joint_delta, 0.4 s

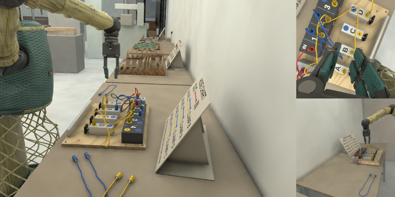R joints 142 46 49 123 -70 -89 148, 588 -258 227, 2 -31 -95, -100 -7 0, 30. Torso joints 582. Base. Camera 748 -1374 501, 1 94 -33, 100 -1 3

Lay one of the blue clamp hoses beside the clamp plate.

R429376514411555547645493 B500500500
